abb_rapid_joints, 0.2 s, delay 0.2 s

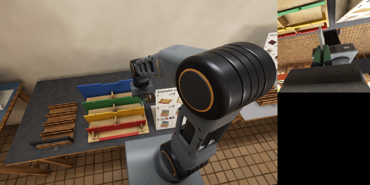R joints -15 4 129 3 58 13, 343 84 318, -19 -1 -98, 0 -100 1, 6. Torso joints 590. Base. Camera 11 155 848, 58 -10 -81, -17 -99 0
MoveAbsJ [-15.0,3.9,128.6,2.8,58.3,13.5], vmax, fine, tool0;
g_MoveTo 5.5;
Set_torso [590.2];
Set_base [0.0,0.0,0.0];

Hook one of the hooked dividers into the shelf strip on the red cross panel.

MoveAbsJ [-23.5,12.5,134.2,6.2,43.6,18.7], vmax, fine, tool0;
g_MoveTo 0.3;
Set_base [-0.2,0.0,0.0];
